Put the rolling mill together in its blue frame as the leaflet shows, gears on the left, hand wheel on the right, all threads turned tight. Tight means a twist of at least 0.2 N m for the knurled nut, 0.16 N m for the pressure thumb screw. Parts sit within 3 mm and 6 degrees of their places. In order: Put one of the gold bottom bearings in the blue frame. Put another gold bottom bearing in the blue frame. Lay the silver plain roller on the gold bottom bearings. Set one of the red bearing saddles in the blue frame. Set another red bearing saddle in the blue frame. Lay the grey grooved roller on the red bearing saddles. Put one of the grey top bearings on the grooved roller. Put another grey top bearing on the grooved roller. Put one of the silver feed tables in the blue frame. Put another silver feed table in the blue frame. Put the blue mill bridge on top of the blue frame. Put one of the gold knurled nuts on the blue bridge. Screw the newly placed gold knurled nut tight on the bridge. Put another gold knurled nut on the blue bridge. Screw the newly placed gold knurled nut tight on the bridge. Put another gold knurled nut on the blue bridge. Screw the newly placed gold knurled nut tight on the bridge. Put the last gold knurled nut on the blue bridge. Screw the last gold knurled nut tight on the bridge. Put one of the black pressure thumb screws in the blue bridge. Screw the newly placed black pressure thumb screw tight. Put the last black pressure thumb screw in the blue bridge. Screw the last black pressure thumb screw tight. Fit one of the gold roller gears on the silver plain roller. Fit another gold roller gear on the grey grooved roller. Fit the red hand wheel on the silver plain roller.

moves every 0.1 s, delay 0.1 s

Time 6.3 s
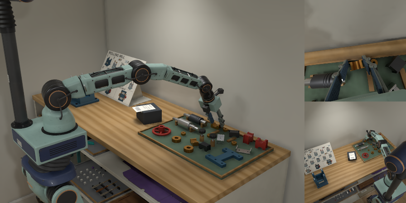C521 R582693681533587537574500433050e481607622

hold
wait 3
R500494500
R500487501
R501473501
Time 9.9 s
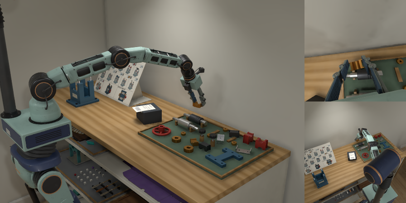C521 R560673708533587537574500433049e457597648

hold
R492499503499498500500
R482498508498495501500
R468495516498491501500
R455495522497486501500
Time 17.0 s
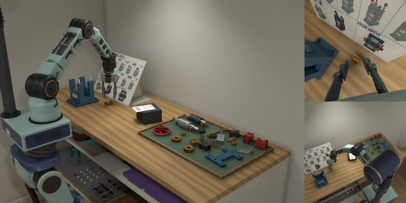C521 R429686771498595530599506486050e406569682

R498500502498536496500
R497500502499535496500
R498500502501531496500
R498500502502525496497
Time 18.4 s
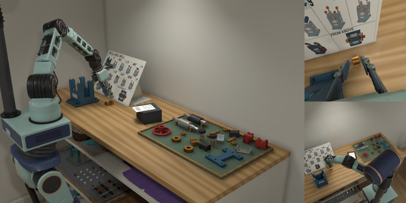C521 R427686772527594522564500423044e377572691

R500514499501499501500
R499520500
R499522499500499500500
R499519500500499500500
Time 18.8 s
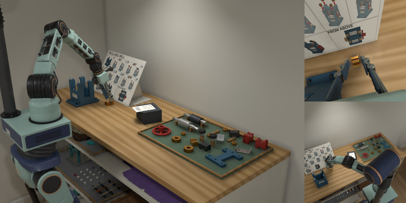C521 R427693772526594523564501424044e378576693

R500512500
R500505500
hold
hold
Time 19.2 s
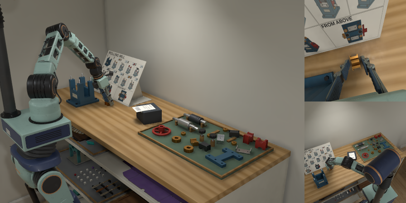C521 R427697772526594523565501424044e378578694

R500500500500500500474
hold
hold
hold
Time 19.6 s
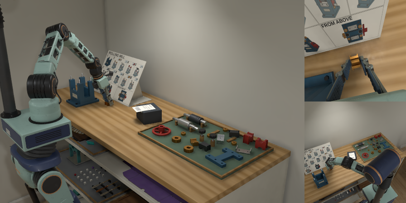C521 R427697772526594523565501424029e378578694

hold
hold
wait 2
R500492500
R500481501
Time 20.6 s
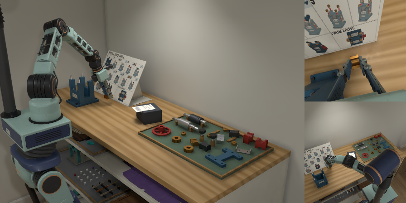C521 R426680772526594523565501424028e377567687

R479444511
R469449516
R460456520
R454463523500501499500
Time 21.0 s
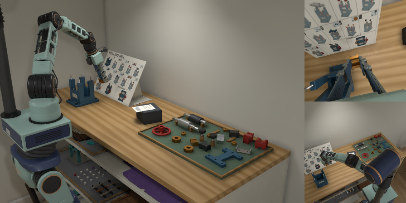C521 R415656777525594523565501424028e371562683

R450472526
R447480527
R446492527
R447500527
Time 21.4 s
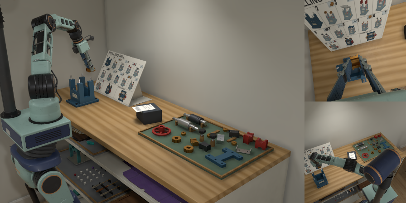C521 R396645787527594522564500423028e364567686

R455508523
R465513518
R479516511
R491516505
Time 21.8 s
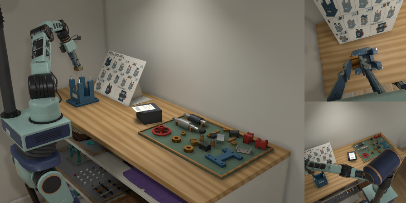C521 R375649797527594522564500423028e359583695

R498511501
R500505500500501500500
R500502500500501500500
hold
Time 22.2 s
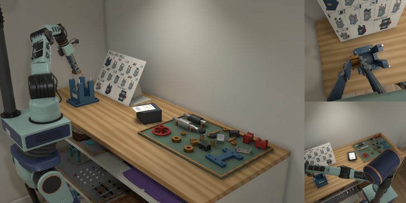C521 R373653798527594522564500423028e358585695

hold
hold
hold
R501501495
R501504491501499500500e491484491
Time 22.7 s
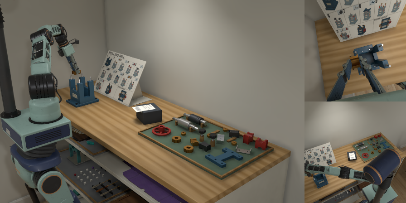C521 R374653798527594522564500423028e358585695

R501509493e491489493
R500514496
R500514499
R500511500
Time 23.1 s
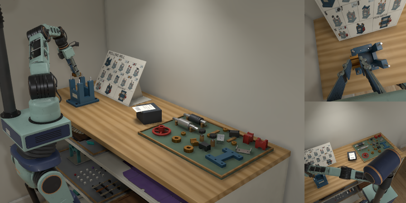C521 R374659795526594523564501423028e355581693

R500512499
R500518499500500501500
R500526500
R500532499
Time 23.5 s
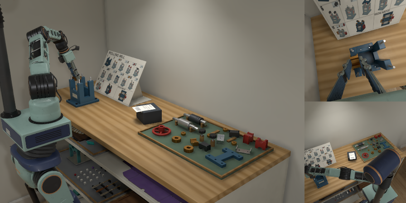C521 R374665796526594523564501423028e354584694

R500534499
R500532499500500500500
R500526500
R500519500
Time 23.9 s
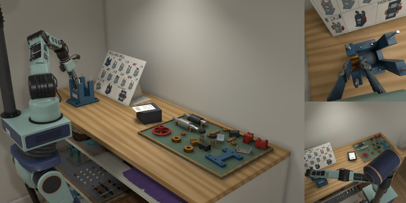C521 R374680796526594523564501423028e354590696

R499511499
R499506499
R499502500
hold
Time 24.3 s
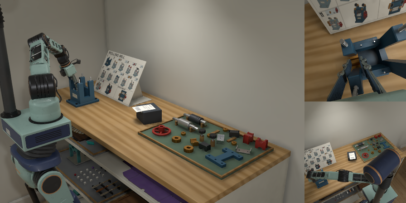C521 R374685796526594523564501423028e353591696

hold
R500501500500500500510
hold
R500501500
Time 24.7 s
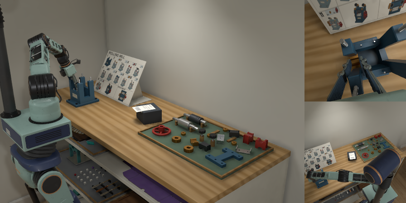C521 R374685796526594523564501423034e353591697

hold
R499495499
R497488498
R493475495
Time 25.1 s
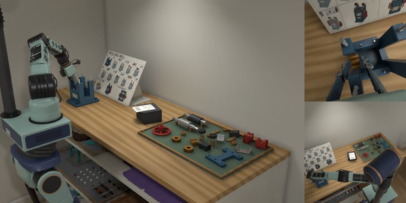C521 R373684795526594523564501423039e353590696

R489461491
R485449488
R484444487
R484441486
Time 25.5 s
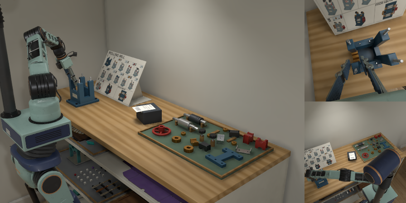C521 R369669792526594524564502423039e351580691

R486442485
R495447479500503501500
R510456469501508502500e500465471
R527473462501512504500e505464468
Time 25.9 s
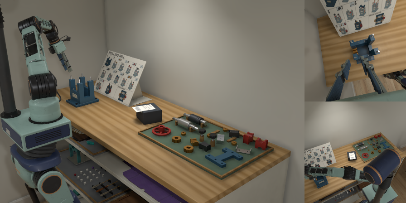C521 R364644784526594524563502422039e350566681

R539493460501513505500
R547506461501514505500
R549510461501515505500
R548511460501515505500
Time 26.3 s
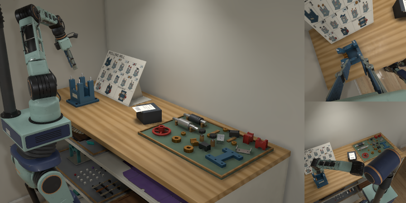C521 R382639765523595521544509411039e356549665

R547511461501515505500
R547511462501515504500
R548511462500515504500
R548511461500515505500
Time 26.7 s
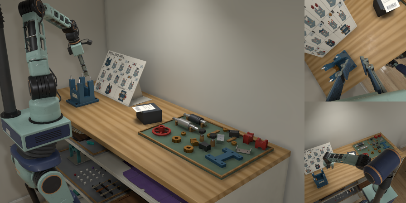C521 R403644748520596519522514403039e364542658

R548510462501515504500
R547510461501515504503e515494492
R546511461500514504503e515497495
R547511462500514504500e517498498
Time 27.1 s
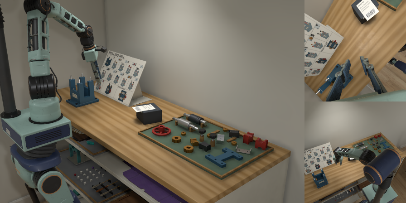C521 R424649731517597516499516401041e372540654

R549511461500515504500
R547511461500515504500
R547511461500515503500
R547511462500515503500
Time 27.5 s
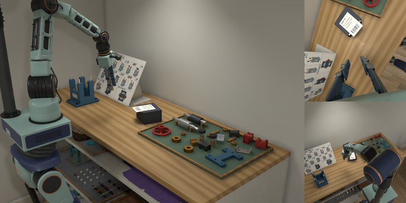C521 R445654714514598513476516404042e381540655

R548511461500516503500
R547511462500515503500
R547511461500515503500
R547511462500515503500e529513511
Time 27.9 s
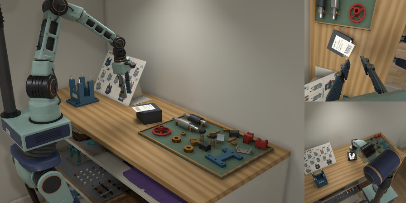C521 R464658699512599510456515411042e390542657

R547511462500515503500
R548511462500515502500
R548511461499515502500
R547511461499515503500
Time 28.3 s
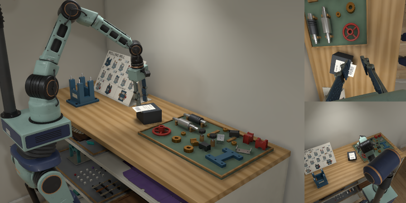C521 R485663682509599508436512424042e405548661

R547511461499515502500
R548511461499516502500
R548511461499516502500
R548512462499515502500e541532493
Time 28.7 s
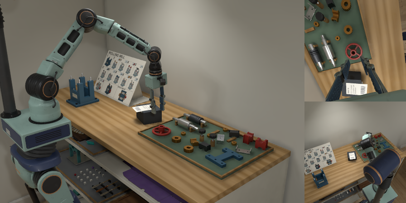C521 R508668663505600505418506443042e428563661

R547512461499515501500e541534489
R547511462499515501500e540536483
R547511463499515501500e540539477
R543511466499513501500e536538474
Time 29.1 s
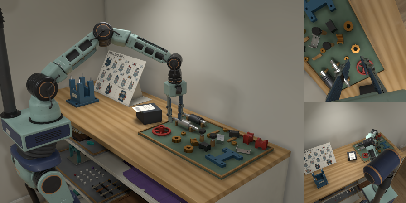C521 R527672648502600502408503461042e443575656

R537509470499512500500e531535472
R528506477500509500500e522529475
R519504485500506500500
R513503491500504499500
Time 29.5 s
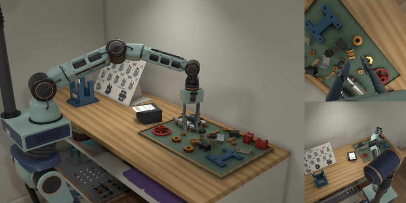C521 R544677634499600501402499479042e459594642

R508502495500502499500
R504501497
hold
hold
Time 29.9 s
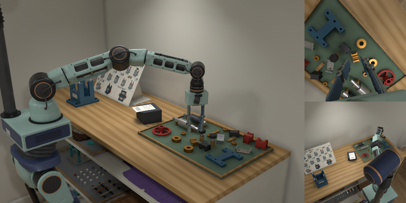C521 R547677632500600500402500482042e460596639

hold
hold
hold
R501506501
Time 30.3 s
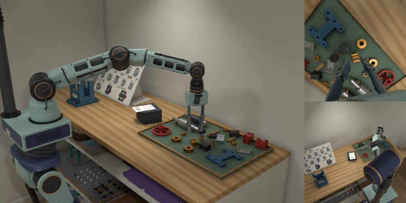C521 R547677632500600500402500482042e460596640

R501514501500501500500
R501523501
R500527500
R500528500499500500500
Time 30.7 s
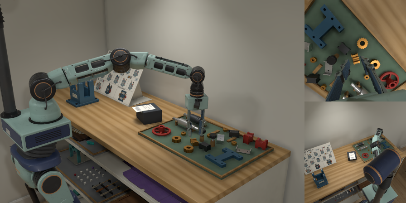C521 R547686632500600500402500483042e461600640

R500526500
R501519501
R500512500
R500506500
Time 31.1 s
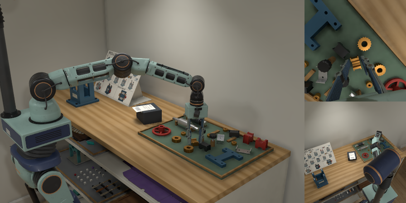C521 R547695633500600500402500483042e462605640

hold
hold
R500499500500500500476
hold
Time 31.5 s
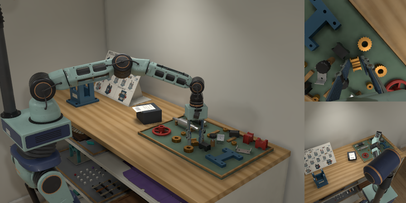C521 R547695633500600500402500483041e462605640

hold
hold
hold
hold
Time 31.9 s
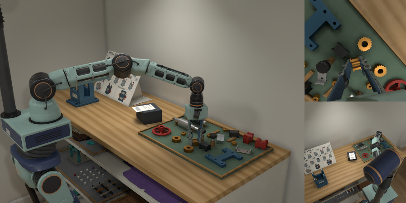C521 R547695633500600500402500483028e462605640

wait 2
R500493500
R500483501
R500465501
R499451501
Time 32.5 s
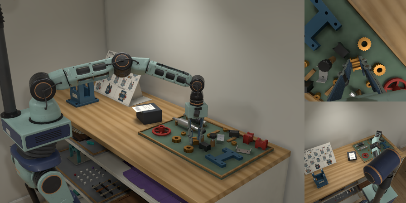C521 R547691633500600500402500483028e461601640

R494443506500498500500
R486446513500495500500
R474456524500490501500e475461525
R464469533500486501500e468461533
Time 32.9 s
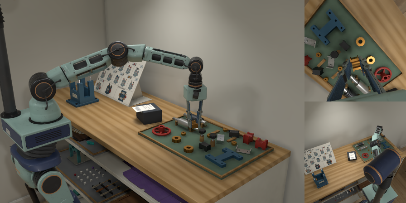C521 R544670635501600500402501479028e457589642

R458482540500483501500
R455491542499482501500
R455494542499483501500
R455494542500483501500
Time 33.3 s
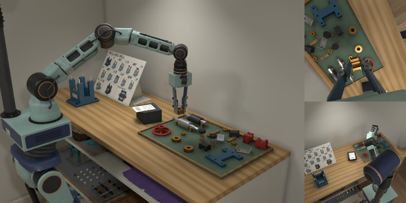C521 R524660654501600500412501453028e436569659

R455494542500482501500
R455494542500482501500
R455494543500483501500e464482512
R455494542500483501500
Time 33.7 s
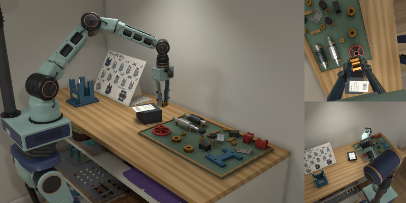C521 R504658673501600500427500431028e419559665

R456495541500483501500
R455495542500483501500
R456494542500483501500
R455494542500482501500
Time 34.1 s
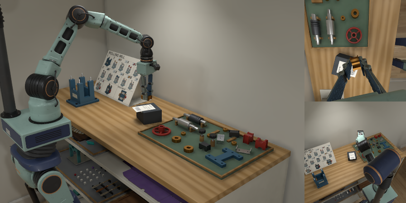C521 R487656689501600500445500417028e409554666

R456494542500482501500
R455495542500483501500e475496504
R455494543500483500500e476497505
R456494542500483500500e479498504
